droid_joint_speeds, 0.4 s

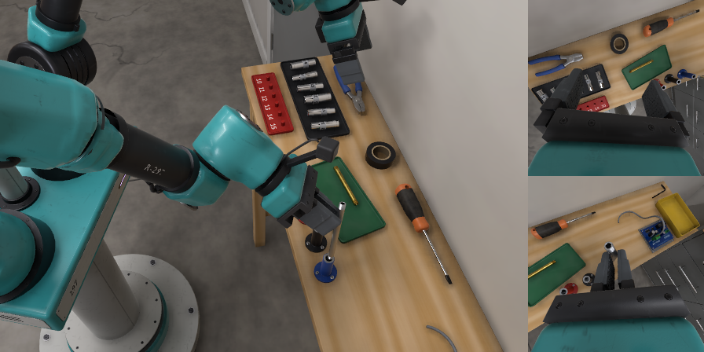R joints -20 29 130 -124 50 -63, 613 -80 183, 80 -20 -56, -2 -95 31, 9. L joints -10 19 111 -35 31 -152, 630 247 227, 43 -9 -90, -9 -99 6, 94. Camera 584 -465 791, -11 59 -80, 98 18 0

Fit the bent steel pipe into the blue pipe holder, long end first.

[0.00, 0.02, 0.01, -0.02, 0.02, 0.03, 1.00, 0.00, 0.00, 0.00, 0.00, 0.00, 0.00, 0.00]
